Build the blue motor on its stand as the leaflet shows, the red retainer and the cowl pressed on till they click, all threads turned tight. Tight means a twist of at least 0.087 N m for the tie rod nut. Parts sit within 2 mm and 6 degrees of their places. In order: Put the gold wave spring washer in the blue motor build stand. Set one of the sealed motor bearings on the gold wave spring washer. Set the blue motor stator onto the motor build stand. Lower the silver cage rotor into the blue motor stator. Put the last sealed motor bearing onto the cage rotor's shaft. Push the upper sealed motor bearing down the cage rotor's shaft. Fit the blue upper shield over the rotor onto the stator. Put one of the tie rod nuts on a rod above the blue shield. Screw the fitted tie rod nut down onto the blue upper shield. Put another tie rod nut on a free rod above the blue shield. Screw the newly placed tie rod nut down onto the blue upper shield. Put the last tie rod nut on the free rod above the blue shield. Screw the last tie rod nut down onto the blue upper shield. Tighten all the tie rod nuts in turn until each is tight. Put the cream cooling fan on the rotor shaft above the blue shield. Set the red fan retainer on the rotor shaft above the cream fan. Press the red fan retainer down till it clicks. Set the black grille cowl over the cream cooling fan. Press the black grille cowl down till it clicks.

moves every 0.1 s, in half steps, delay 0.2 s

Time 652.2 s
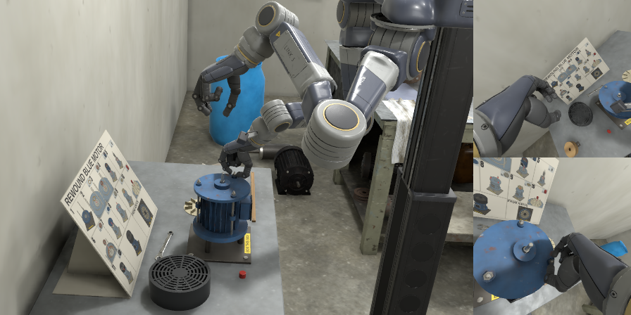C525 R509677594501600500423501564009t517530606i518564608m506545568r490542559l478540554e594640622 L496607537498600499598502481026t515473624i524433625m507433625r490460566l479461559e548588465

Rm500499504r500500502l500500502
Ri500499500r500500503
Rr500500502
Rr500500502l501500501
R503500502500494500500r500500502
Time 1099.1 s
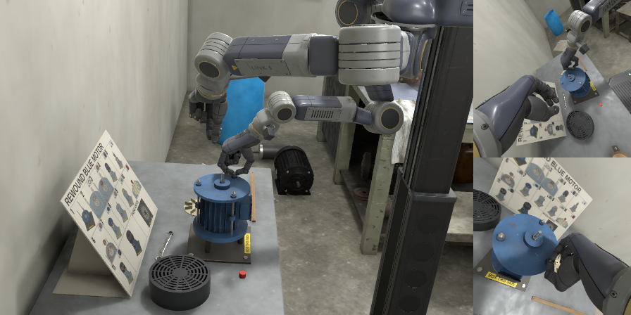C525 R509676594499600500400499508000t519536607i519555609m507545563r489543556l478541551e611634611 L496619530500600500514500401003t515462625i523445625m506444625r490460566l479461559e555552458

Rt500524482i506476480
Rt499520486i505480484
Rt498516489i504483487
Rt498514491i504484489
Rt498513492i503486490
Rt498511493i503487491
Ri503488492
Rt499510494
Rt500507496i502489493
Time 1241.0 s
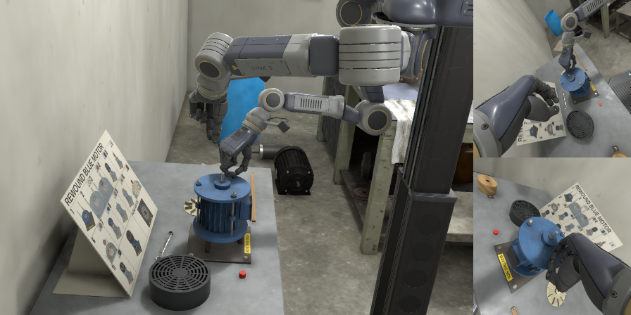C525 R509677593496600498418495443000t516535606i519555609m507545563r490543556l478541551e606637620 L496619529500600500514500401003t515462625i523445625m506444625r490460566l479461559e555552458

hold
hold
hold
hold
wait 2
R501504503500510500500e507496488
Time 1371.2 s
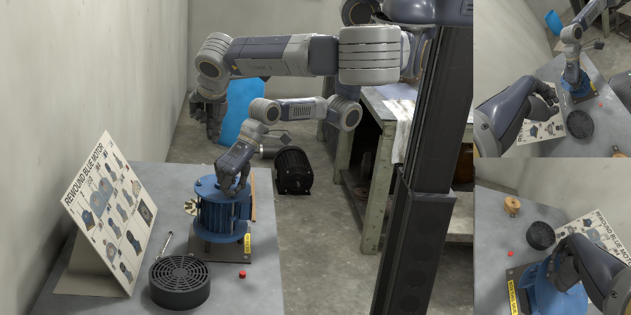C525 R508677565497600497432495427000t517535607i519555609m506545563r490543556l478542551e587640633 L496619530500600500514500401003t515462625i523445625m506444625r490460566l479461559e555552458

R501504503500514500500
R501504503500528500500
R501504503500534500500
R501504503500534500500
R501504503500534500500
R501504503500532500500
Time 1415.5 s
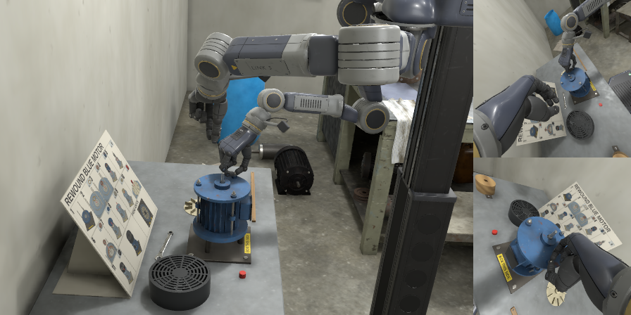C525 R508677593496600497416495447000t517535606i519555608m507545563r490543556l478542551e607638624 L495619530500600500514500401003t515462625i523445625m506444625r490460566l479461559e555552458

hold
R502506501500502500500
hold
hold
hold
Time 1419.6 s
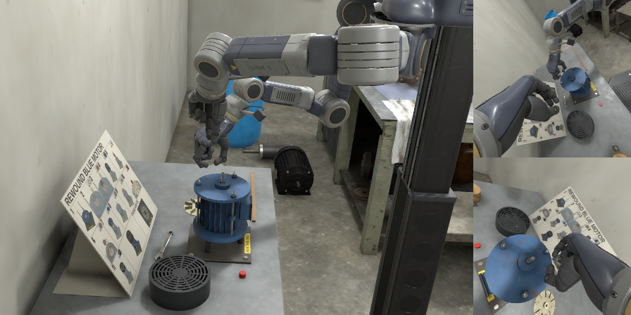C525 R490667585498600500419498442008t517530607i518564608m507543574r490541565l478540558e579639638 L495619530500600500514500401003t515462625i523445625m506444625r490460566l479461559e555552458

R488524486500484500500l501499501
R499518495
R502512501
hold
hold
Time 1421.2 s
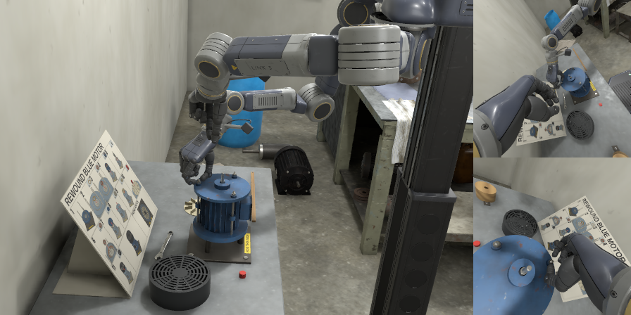C525 R484677580497600496431495428008t517530607i518564608m507543574r490540566l479539559e568636641 L495619530500600500514500401003t515462625i523445625m506444625r490460566l479461559e556552457

R503498502
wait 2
Rt500504499i500496500
Rt500505499
Rt500504500i500495500
Ri501495500
Rt500501500i500495500
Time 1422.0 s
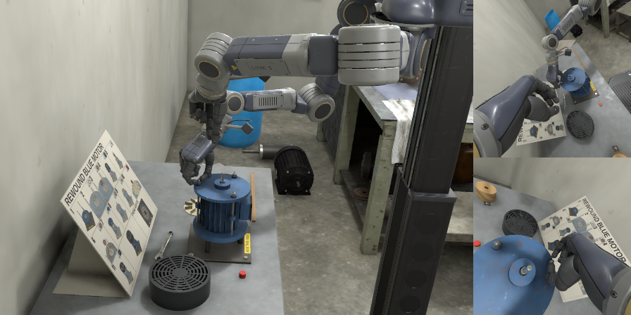C525 R484677580497600496431495428003t517534606i518561608m507543574r490540566l479539559e568636641 L495619530500600500514500401003t515462625i523445625m506444625r490460566l479461559e556552457

Ri500495500
Rt500497500i500495500
Rt500499500i500499500
Rt501502499i501498498m500500498r500500499l500500499
Rt501504498i501497497m500500497r500500497l500500497
R503500502t501504498i501496498m500500497l501500497
Rm500500497r500500497
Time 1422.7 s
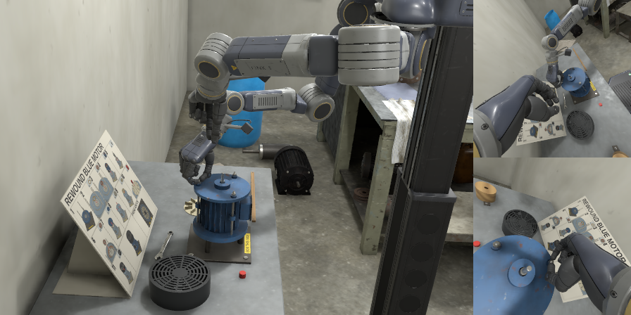C525 R484677579497600496431495428001t517534606i519555608m507543574r490540566l479539559e568636641 L495619529500600500514500401003t515462625i523445625m506444625r490460566l479461559e556552457

Rm500500497r500500497l501501498
Rm500500497l500500498
Rm500500497r500500497l500500498
Rm500500497r500500497l500500498
hold
Rm500501498r499501498l500501499
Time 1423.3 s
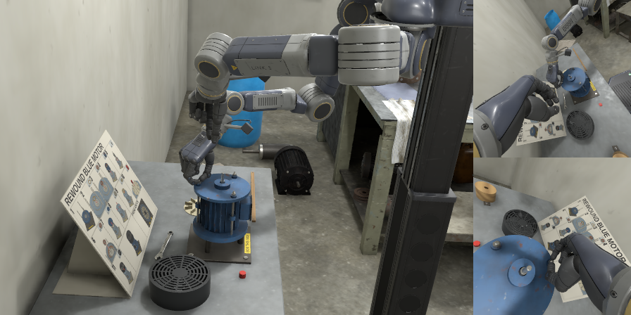C525 R484677580497600496431495428000t518535606i519555608m507543568r490540561l479539555e568636641 L495619530500600500514500401003t515462625i523445625m506444625r490460566l479461559e556552457

hold
hold
hold
Rm500500499r500502499l500501499
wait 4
Rt501509496i501491495m500500501r500500501l501499501
Rt502516491i503485490
R503502502t503521487i505481486r499500500
Ri505480486m500500499r500500499l500501499
Rm500501498r500501498
Ri505480485
hold
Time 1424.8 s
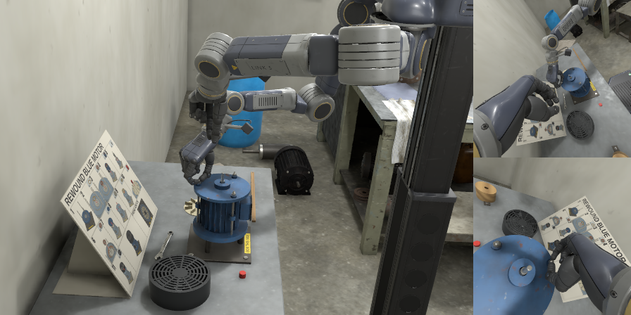C525 R484677580497600496431495428000t517535606i519556608m507544565r490542558l478541552e568636641 L496619530500600500514500401003t515462625i523445625m506444625r490460566l479461559e556552457

hold
R503504502500538500500
R503502502500576500500
R503502502500592500500e536514452
R505504503500596500500e518508446
R505504503502598501500
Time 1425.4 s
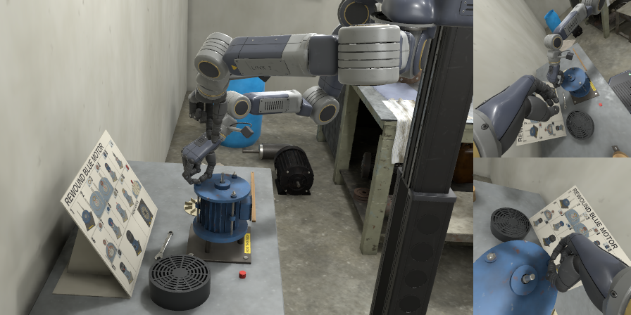C525 R484677580497600497418495443000t517535606i519556608m507545563r490543557l478542552e572638638 L495619530500600500514500401003t515462625i523445625m506444625r490460566l479461559e556552457

R505504503502598501500
R505504503500598500500
R505504503500592500500
R505502503500560500500
R503502502500524500500
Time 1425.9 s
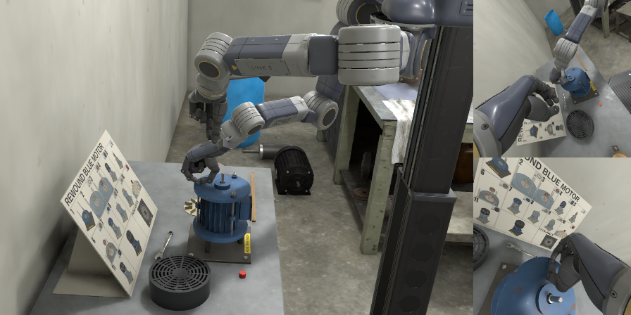C525 R485677580496600501407496536000t516535606i519556608m507545563r490543557l478542552e567637627 L496619530500600500514500401003t515462625i523445625m506444625r490460566l479461559e556552458

hold
hold
hold
hold
hold
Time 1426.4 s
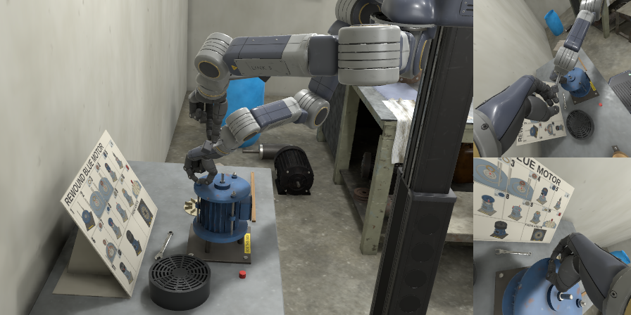C525 R485677580496600503420495560000t516535606i519556608m507545563r490543557l478542552e561635622 L496619530500600500514500401003t515462625i523445625m506444625r490460566l479461559e556552458

Rt502511494i502489493
R503500502t501500500i500499500
Rt500498500i499502500
Rt500497500i496504500
Rt500495500i498504499
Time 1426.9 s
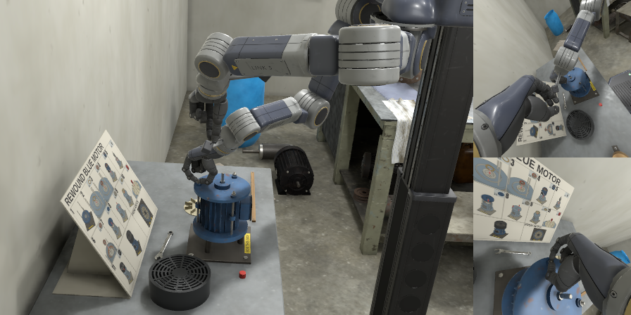C525 R485677580496600503420495560000t517535606i522555608m507545563r490543557l478542552e561635622 L496619530500600500514500401003t515462625i523445625m506444625r490460566l479461559e556552458

Rt500495501i499507500m500499503r500499502l500499502
Rt500498500m500499506l500498504
Rm500498507r500497504l500499503
Rt501500500m500499507r500497504l501498503
Rt501500500r500497504l501498503
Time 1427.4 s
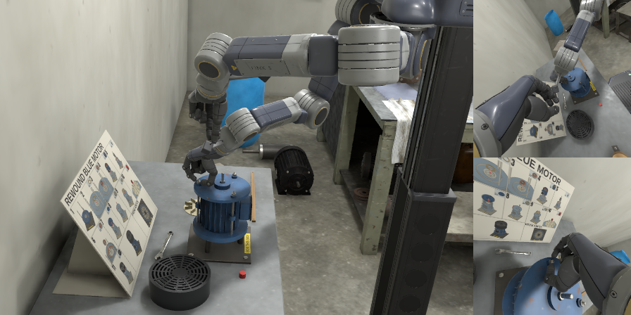C525 R485677580496600503420495560008t517530607i518562608m507545565r490543558l478541552e561635622 L495619529500600500514500401003t515462625i523445625m506444625r490460566l479461559e556552457

Rm499500503r500499503l501499503
Rr500500502
Rm500500501r500500502
Rr500500502l500500501
Rl500500501
Rr500501501l500500501
Rr500501501
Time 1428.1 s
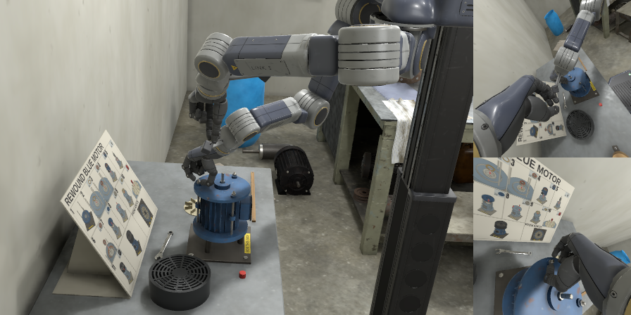C525 R485677580496600503420495560008t518530606i518564608m507543574r490539565l478539559e561635622 L495619530500600500514500401003t515462625i523445625m506444625r490460566l479461559e556552457

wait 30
R501480503
R501460503
R503446502
R503442502
R502462501
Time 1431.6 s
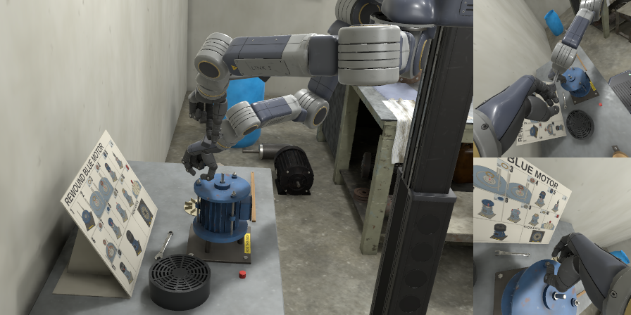C525 R485671580496600503420495560008t518530606i518564608m507543574r490540566l478539559e561634622 L495619530500600500514500401003t515462625i523445625m506444625r490460566l479461559e556552458

hold
hold
R502498504
hold
hold
Rt500497504i498504505
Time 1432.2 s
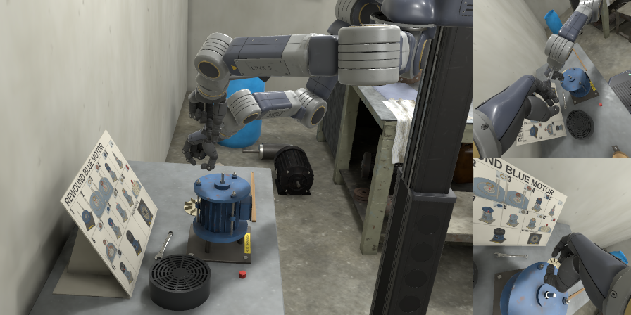C525 R485665580496600503420495560008t518530606i518564608m507543574r490540566l478539559e559634621 L495619530500600500514500401003t515462625i523445625m506444625r490460566l479461559e556552458

R502500501t500486514i497516515
Rt501470518i497532516
Rt499466513i499535509
Rt498471503
Rt497484498i501511498
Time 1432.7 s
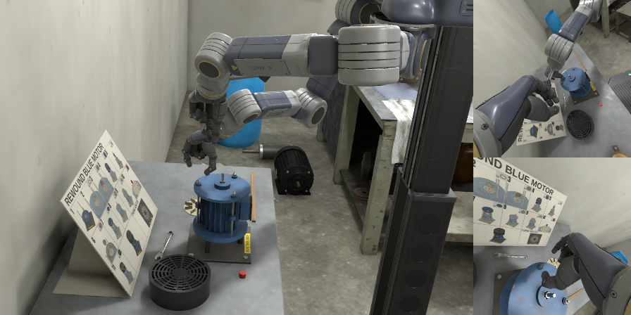C525 R485665580496600503420495560040t518510623i514588625m507543574r490540566l478539559e559634621 L495619530500600500514500401003t515462625i523445625m506444625r490460566l479461559e556552458

hold
hold
Rt500499500
hold
hold
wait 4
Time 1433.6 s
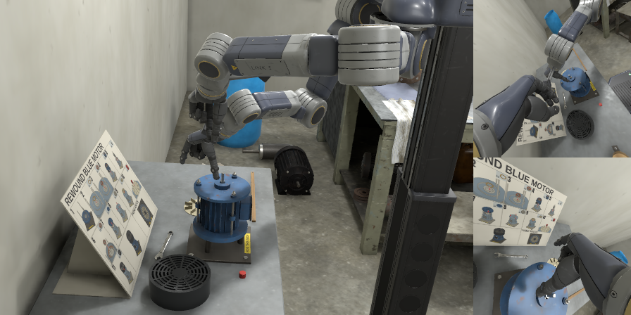C525 R485665580496600503420495560072t515488623i515606624m507543574r490540566l478539559e559634621 L495619530500600500514500401003t515462625i523445625m506444625r490460566l479461559e556552458

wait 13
R499494525500496500500t500509502i500490502 L509490485500506500500
R493492551500492500500t500517502i500482502 L512480468500510500500
R485500572500484500500t500516501i500483501 L517476464500512500500
R479512585498474499500t500511500i500488500 L518480469500510500500e517496494
R479532590498468499500t500509500i500489500 L510488483500506500500
R482552585498468499500t500512500i500487500 L505496496
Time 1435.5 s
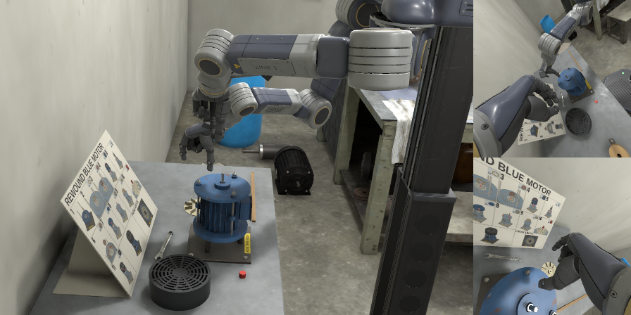C525 R482665592497600502415496552047t515504625i515588625m507543574r490540566l478539559e563636626 L498616523500600500507500400003t515462625i523445625m506444625r490460566l479461559e560552456

R488568574500470500500t500512500i500488500
R495578567500472500500t500510500i500489500
R505584559498474499500t500509500i500495500
R513584557498474499500t500499500
R521584554500472500500t500504499i500493499m500500499r500500499
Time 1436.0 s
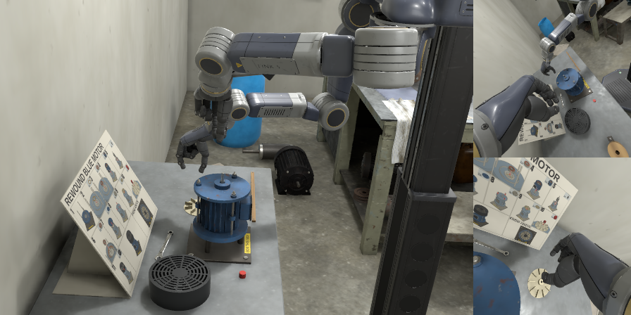C525 R478682613498600500403498525024t515518625i515572626m507543574r490540566l478539559e578639632 L499615521500600500505500400003t515462625i523445625m506444625r490460566l479461559e561552455

R524584554500470500500t500500499i500499500m500500501r500500501
R523580547501472498500t500507499i500495499m499500500r500500499
R521572538501474498500t500502500i500502500m500500501r500500501
R514556523500484500500t500503500i500497500r500501500
R506540510t500507499i500493499m500500498r500501498l501501498
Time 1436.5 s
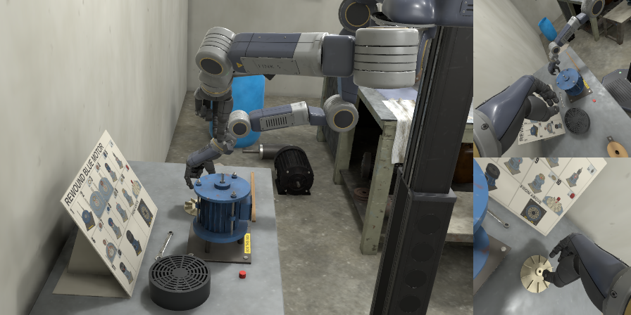C525 R483705626500600500400500500017t515523624i516567625m506543574r490540566l478539559e586640632 L499615521500600500505500400003t515462625i523445625m506444625r490460566l479461559e561552455

R503524502t500500501i500502500m500501500r499500500l501500501
R503512499r500500501
Rt500497501
Rt500499500m500500501
hold
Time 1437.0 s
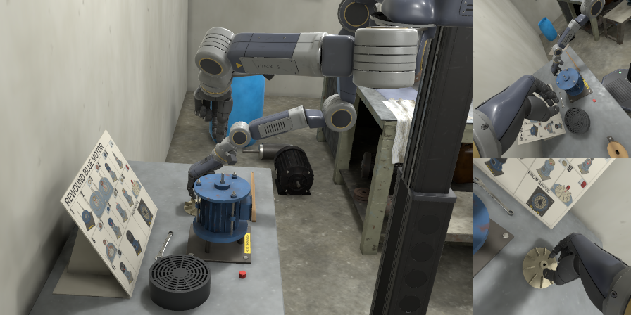C525 R484713628500600500400500495016t515525625i516568625m506544574r490540566l479539560e585640632 L499615521500600500505500400003t515462625i523445625m506444625r490460566l479461559e561552455

hold
Rt500499500i499502501
Rt500491502i499508502
Rt500480502i499523502
Rt500469499i500528499
Rt501475497i501526496
Rt500481496i501515496
Rt500491498
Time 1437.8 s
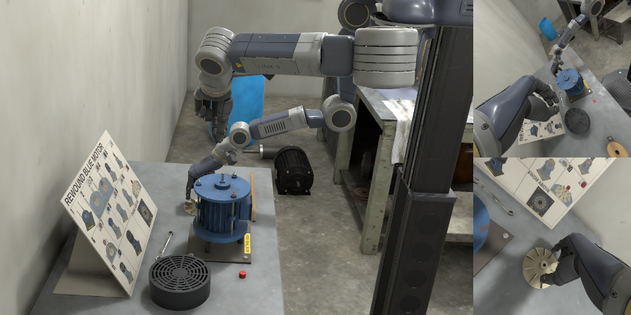C525 R484713628500600500400500495046t515506627i514591628m506544574r490541567l479539560e585640632 L499615521500600500505500400003t515462625i523445625m506444625r490460566l479461559e561552455

hold
hold
hold
hold
R502476501t500508501i500492501
R502448501500496500500t500511501i500488501
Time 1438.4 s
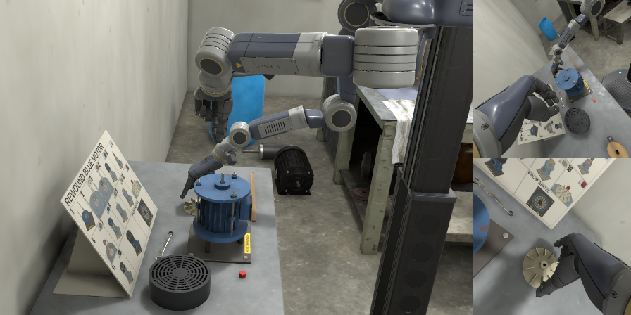C525 R484713628500600500400500495071t515488623i515604624m506544574r490541567l479539560e585640632 L499615521500600500505500400003t515462625i523445625m506444625r490460566l479461559e561552455

R504424493500484500500t500513501i500488500
R509410485500470500500t500511497i500494499
R516404473500460500500t500511491i500492489
R525406462500452500500t500514483i500488482
R534414451501446498500i501490483
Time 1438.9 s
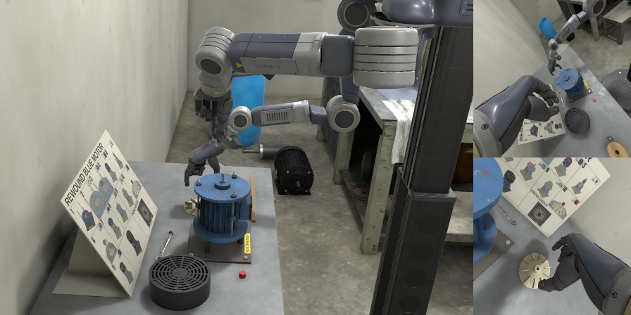C525 R485698626499600500401499483050t515502624i515590625m506544575r490541567l479539560e588640631 L499615521500600500505500400003t515462625i523445625m506444625r490460566l479461559e561552455

R540422445499444497500t501511490i501491491
R547432442498442499500t501511496i501490498
R549446441500440500500t501510499i501488500
R552462440498440499500t501510500i501495500
R551474437499442497500t501506500i501495500
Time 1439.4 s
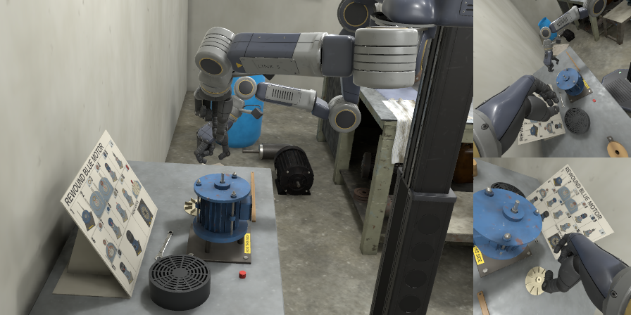C525 R494675613499600500422500438023t516520607i516573608m506544574r490541567l479539560e588640631 L499615521500600500505500400003t515462625i523445625m506444625r490460566l479461559e561552455

R546492439501444498500t501504500
R539508446500450500500t499494499i500496499m500500499r500500499l500500499
R527516463498462499500t500497500i500498500m499500500
R515518479498476499500t500498499
R508516491500488500500t500504499i500497499m500500499r500500499l500501499
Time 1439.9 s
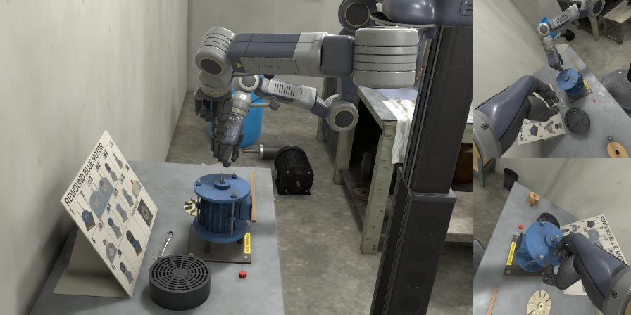C525 R507670596499600501464500407010t518529607i518564608m506544574r490541566l479539560e586640632 L499615521500600500505500400003t515462625i523445625m506444625r490460566l479461559e561552455

R503512499t500503500i500499500m501500500r500500501l500500501
Rt500502500i500497499m500500499r500500499l500501500
Rt500502501i500501501m500500501r500500501l500500501
Ri500501500
Rt500501500
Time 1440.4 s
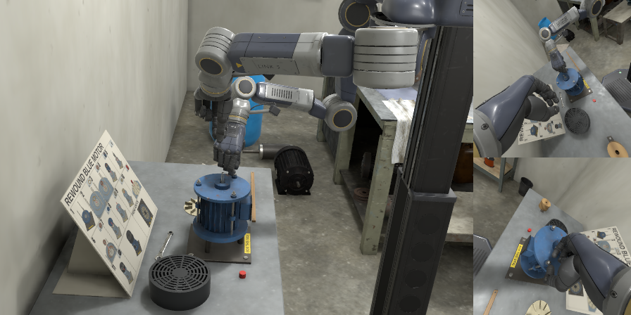C525 R508674593500600501476500403009t517529606i518562607m507544574r490540566l479539559e585640633 L499615521500600500505500400003t515462625i523445625m506444625r490460566l479461559e561552455

hold
R503502502497502501500
R503506502496502500500
R503508502496502500500
R502508501496502502500
R502508501496502502500
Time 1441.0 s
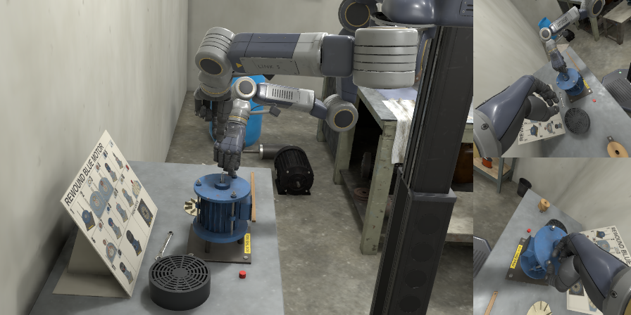C525 R509675593500600499474499403008t517531606i518563608m506544574r490541566l478539560e586640632 L499615521500600500505500400003t515462625i523445625m506444625r490460566l479461559e561552455

R503508502496502500500
hold
hold
R502500501
hold
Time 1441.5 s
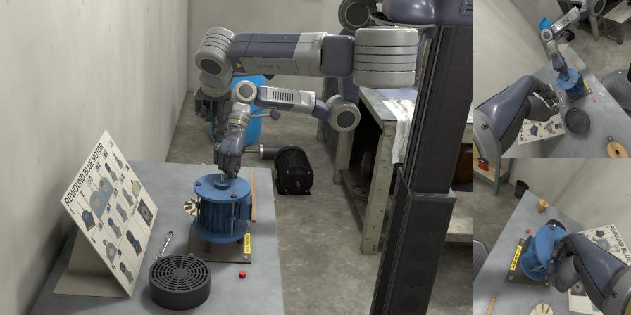C525 R509677593499600496473496404008t517531606i518563608m506544574r490541566l478539560e587640632 L499615521500600500505500400003t515462625i523445625m506444625r490460566l479461559e561552455

hold
hold
Rt500505500i500495500
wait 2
R503498502i500495500
Rt500497500i500495500
hold
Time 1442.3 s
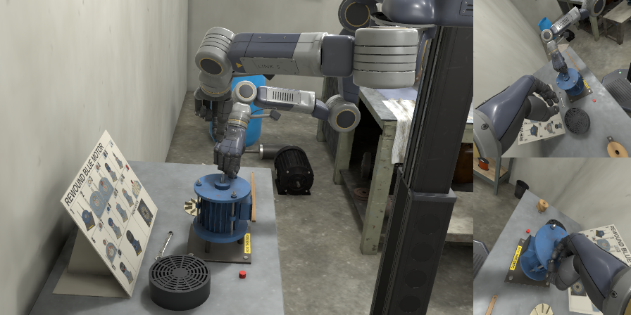C525 R509677593499600496473496404001t517535607i518559608m506544574r490541566l478539560e587640632 L499615521500600500505500400003t515462625i523445625m506444625r490460566l479461559e561552455

Rt500498500i500499500
Rt501502499i501498498m500500499r500500499l500500499
Rt501505498i501497497m500500497r500500497l501500497
Ri501497498
Ri500496498m500500497r500500497
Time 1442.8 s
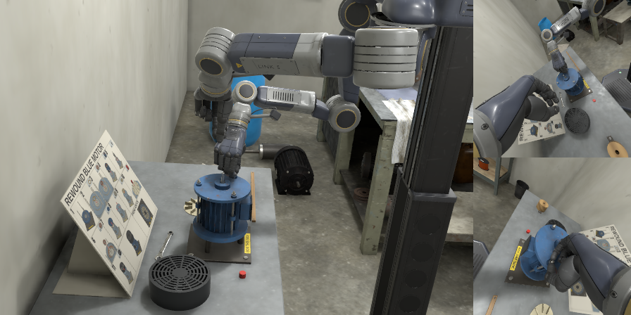C525 R509677593499600496473496404001t518534606i519556608m506544574r490541566l478539559e587640632 L499615521500600500505500400003t515462625i523445625m506444625r490460566l479461559e561552455

Rm500500497r500500497l500500498
Rm500500497l500500498
Rm500500497r500500497l500500498
Rm500500497r500500497l501501498
hold
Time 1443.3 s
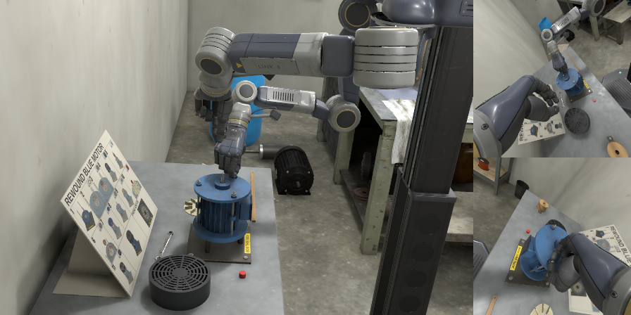C525 R509677593499600496473496404000t518535606i519556608m506544569r490540562l479539556e587640632 L499615521500600500505500400003t515462625i523445625m506444625r490460566l479461559e561552455

Rm500500497r500501498l500501498
hold
hold
Rm500501499r499501499l500501499
hold
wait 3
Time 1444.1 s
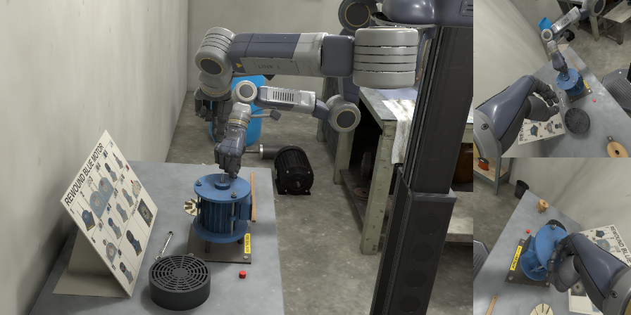C525 R509677593499600496473496404000t518535606i519556608m507545564r490542558l478541552e587640632 L499615521500600500505500400003t515462625i523445625m506444625r490460566l479461559e561552455

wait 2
Rt500507496i502491495m500500501r500500501l500500501
Rt501514493i503486491
Rt502518489i504482487r500501500
Rm500500499r500501498l500500499
Rt501515492i503484490m500500498l500500498
Rt500511495i502488493m500500497r500501498l500501498
Rt500509496i502490494m500501498r500501498
Rt500511494i502488492
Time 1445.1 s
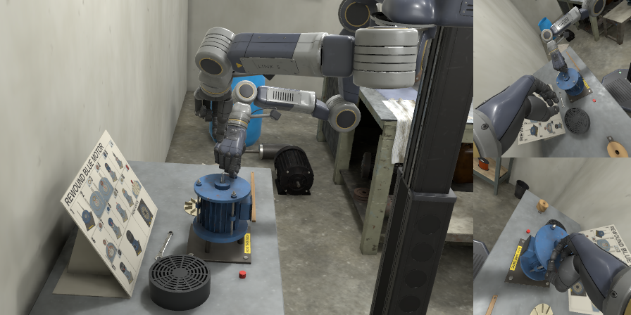C525 R509677593499600496473496404000t518535606i519556608m507545564r490543557l478541552e587640632 L499615521500600500505500400003t515462625i523445625m506444625r490460566l479461559e561552455

R502500501500502500500
R502500501499514502500t500508496i500490494
R501500503499526502500t501511495i501488493
R501498503500532500500t501513493i501487491
R501498503500534500500t502511494i501488492
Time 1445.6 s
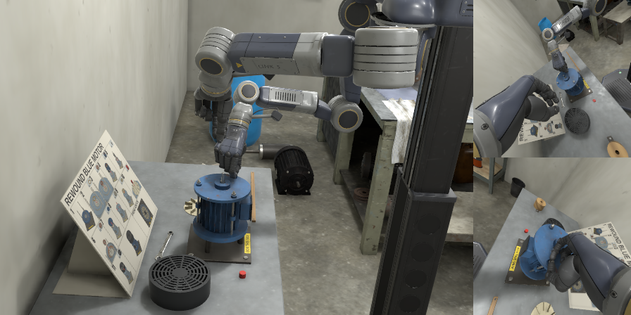C525 R509677593499600496469495405000t517535606i520555608m507546562r490543555l478542551e589640631 L499615521500600500505500400003t515462625i523445625m506444625r490460566l479461559e561552455

R500498504500534500500t502513493i503486491
R500498504500532500500t502511494i502488492
R501498503499520502500t502510495i502489493
Rt502509495i502490493
Rt502511494i502489492
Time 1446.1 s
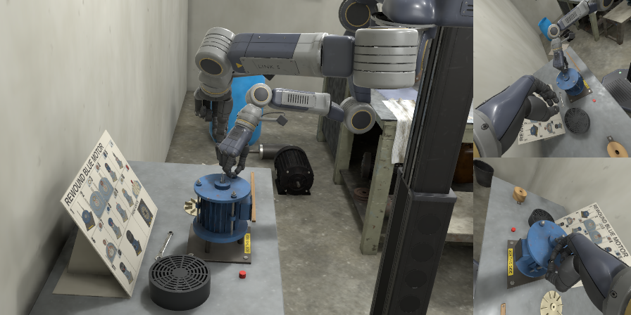C525 R509677593498600496440496420000t517535606i520555609m507546562r490543555l478542551e597640629 L499615521500600500505500400003t515462625i523445625m506444625r490460566l479461559e561552455

Rt502513493i502487491
Rt501511494i498488492
Rt501504498i502495497
Rt501500500i503500500
Rt500498500i502502500
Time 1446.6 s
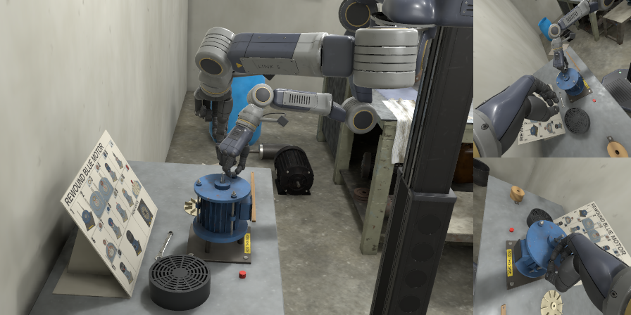C525 R509677593497600496439495421001t517535607i519555608m507546562r490543555l478542551e599640629 L499615521500600500505500400003t515462625i523445625m506444625r490460566l479461559e561552455

Rt500496500i502504500
Rt500493501i502509500m500499502r500499502l500499501
Rt500497500i499508500m500499506r500499504l501497503
Rt499499500i497505500r500498507l500498503
Ri496502500m500500506r500499504l501498506
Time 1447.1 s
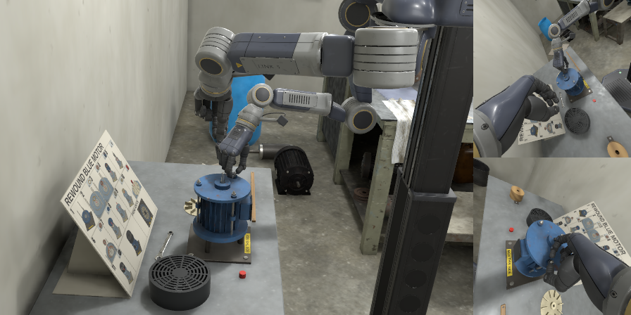C525 R508677593497600496439495421006t518531607i523558608m507545562r490543556l478542551e599640629 L499615521500600500505500400003t515462625i523445625m506444625r490460566l479461559e561552455

Rm500500506r500497504
Ri498500500r500498504l501500503
Rm500499504l501500502
hold
Rr500501501l500500502 Li501499500
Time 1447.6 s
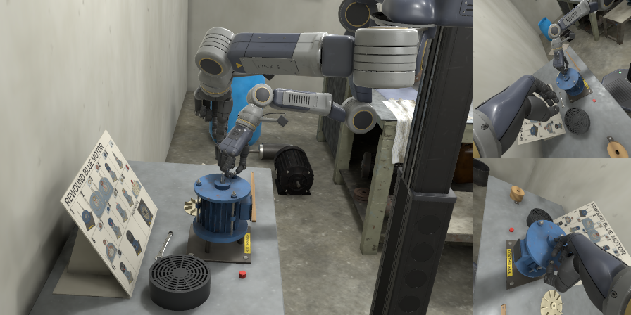C525 R509677593497600496439495421009t517530607i519564608m507544572r490540563l478539557e599640629 L499615521500600500505500400003t515462625i523445625m506444625r490460566l479461559e561552455

Rr500501501 Lt514494499i502491502m501495502r500500502
Rl500500501 Lt537480490i505455500m501474507r500502515l500502505
Lt547464476i506430486m500434499r496477547l497494528
Lt535452462i502429473m498422485r491426548l488460544
Lt506450457i499455475m497432471r492395514l477425526
Lt493466469i497481485l481426501
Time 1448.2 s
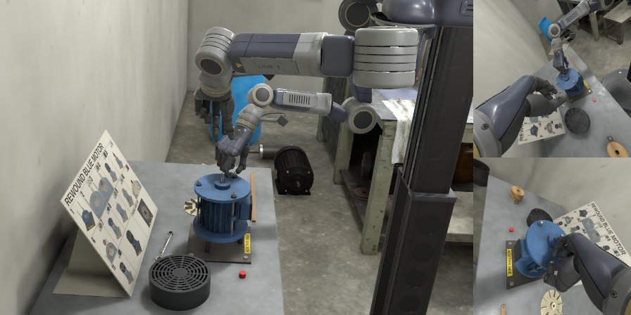C525 R509677593497600496439495421009t517530607i518564608m507543574r490540566l479539560e599640629 L499615521500600500505500400020t550446617i528405626m507416632r490461584l481462567e561552455

Lt491486488i498493493m499489491r501469486l494456487
Lt498501501i495508508m499508506r501497497l501490494
Lt498514510i491534521m499548522r502525515l502506504
Lt490528513i490567525m500590502r504572509l506536513
Lt477540509i495576514m502592465r507594475l515569494
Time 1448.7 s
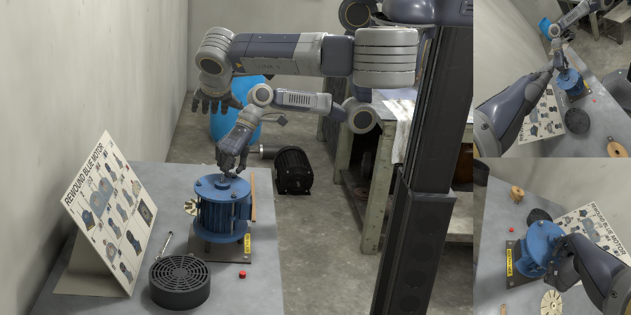C525 R509677593497600496439495421009t517530607i518564608m507543574r490540566l479539560e599640629 L499615521500600500505500400027t559398575i526362603m504351606r483361603l458384592e561552455

Lt467545498i499556501m503558453r506571453l516567467
Lt475530492i501528496r504529455l507541457
Lt486518494i501511497m501503490r501504480l504510472
Lt493506496i500502499m500501494r500501493l504500490
L504500505t497502498m500500495r500500496l502500496
